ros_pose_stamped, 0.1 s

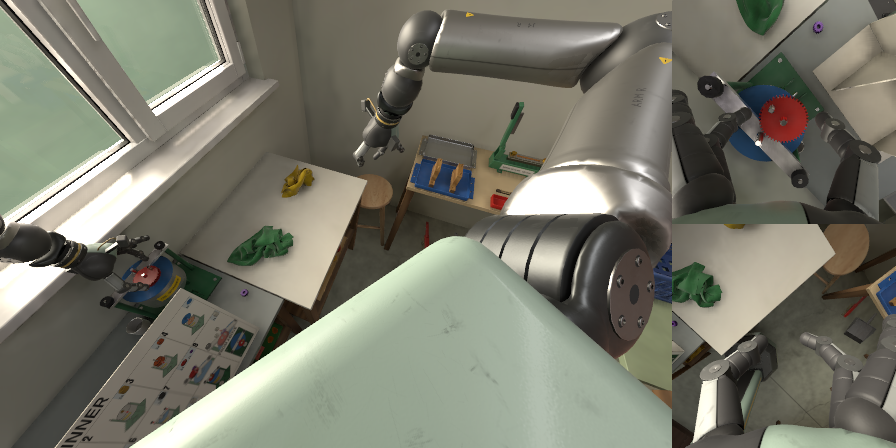R 500 -404 392, 25 0 -97, -1 -100 0, 37, tips 0 -28 145, 23 102 129, 0 26 146, -23 102 129. L 607 293 233, -4 -29 -96, -99 14 0, 75, tips 0 47 145, 23 -101 130, 0 -46 146, -23 -102 130. Base. Camera 115 -38 837, 46 -30 -84, -54 -84 0
right_pose: {position: {x: 0.5000, y: -0.4038, z: 0.3919}, orientation: {x: 0.992, y: -0.006, z: 0.128, w: 0.002}}
right_gripper: {position: 0.0370}
right_thumb: {thumb_x: 0.0000, thumb_y: -0.0283, thumb_z: 0.1449}
right_index: {index_x: 0.0230, index_y: 0.1024, index_z: 0.1289}
right_middle: {middle_x: 0.0000, middle_y: 0.0265, middle_z: 0.1464}
right_ring: {ring_x: -0.0230, ring_y: 0.1025, ring_z: 0.1293}
left_pose: {position: {x: 0.6075, y: 0.2934, z: 0.2325}, orientation: {x: 0.647, y: -0.748, z: 0.098, w: 0.110}}
left_gripper: {position: 0.0754}
left_thumb: {thumb_x: 0.0000, thumb_y: 0.0472, thumb_z: 0.1451}
left_index: {index_x: 0.0230, index_y: -0.1013, index_z: 0.1302}
left_middle: {middle_x: 0.0000, middle_y: -0.0459, middle_z: 0.1464}
left_ring: {ring_x: -0.0230, ring_y: -0.1015, ring_z: 0.1300}
base: {forward: 0.0000, left: 0.0000, turn_left: 0.000}

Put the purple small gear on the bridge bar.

right_pose: {position: {x: 0.4996, y: -0.4042, z: 0.3919}, orientation: {x: 0.992, y: -0.006, z: 0.128, w: 0.001}}
right_thumb: {thumb_x: 0.0000, thumb_y: -0.0282, thumb_z: 0.1450}
right_index: {index_x: 0.0230, index_y: 0.1025, index_z: 0.1288}
right_middle: {middle_x: 0.0000, middle_y: 0.0269, middle_z: 0.1461}
right_ring: {ring_x: -0.0230, ring_y: 0.1019, ring_z: 0.1296}
left_pose: {position: {x: 0.6044, y: 0.2756, z: 0.2568}, orientation: {x: 0.617, y: -0.774, z: 0.095, w: 0.105}}
left_gripper: {position: 0.0747}
left_thumb: {thumb_x: 0.0000, thumb_y: 0.0467, thumb_z: 0.1451}
left_index: {index_x: 0.0230, index_y: -0.1017, index_z: 0.1299}
left_middle: {middle_x: 0.0000, middle_y: -0.0454, middle_z: 0.1464}
left_ring: {ring_x: -0.0230, ring_y: -0.1021, ring_z: 0.1295}
base: {forward: -0.0001, left: 0.0000, turn_left: 0.000}
